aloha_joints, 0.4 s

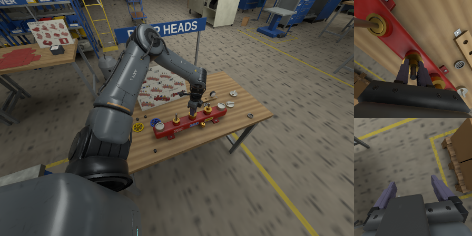R joints -29 18 -14 131 6 -72 17, 348 -219 848, 48 0 -88, 0 -100 0, 94. L joints -46 123 4 89 -43 23 68, 429 580 957, 0 0 -100, 71 70 0, 24. Torso joints 467. Base. Head 75 52. Camera 180 73 1594, 16 60 -78, 96 -26 0
[-0.807, 2.142, 0.071, 1.546, -0.758, 0.400, 1.194, 0.25, -0.504, 0.315, -0.240, 2.282, 0.109, -1.249, 0.288, 1.00, 0.467, 0.000, 0.000, 0.000, 1.305, 0.900]

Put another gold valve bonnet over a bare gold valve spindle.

[-0.796, 2.269, -0.103, 1.572, -0.541, 0.464, 0.461, 0.14, -0.503, 0.314, -0.240, 2.281, 0.109, -1.248, 0.288, 1.00, 0.467, 0.000, 0.000, 0.000, 1.304, 0.901]
